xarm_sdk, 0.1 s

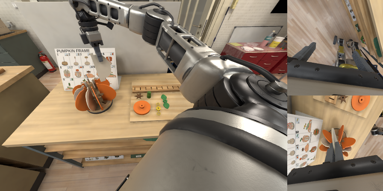R 572 -262 299, 0 0 -100, -97 25 0, 3. L 280 250 302, 0 0 -100, 0 -100 0, 110. Base. Head -48 45. Camera 95 -60 508, 47 -52 -71, -74 -67 0
right.set_servo_cartesian([572.5, -262.3, 298.6, 179.9, -0.2, -104.2])
right.set_gripper_position(25)
left.set_servo_cartesian([279.8, 249.8, 302.0, -179.9, 0.0, 0.0])
left.set_gripper_position(850)
base.move(0.0, 0.0, 0.0)
head.move(-47.9, 45.1)

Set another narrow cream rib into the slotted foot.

right.set_servo_cartesian([585.3, -245.3, 286.6, 180.3, 0.0, -104.4])
right.set_gripper_position(2)
left.set_servo_cartesian([279.8, 249.5, 302.0, -180.0, 0.0, 0.0])
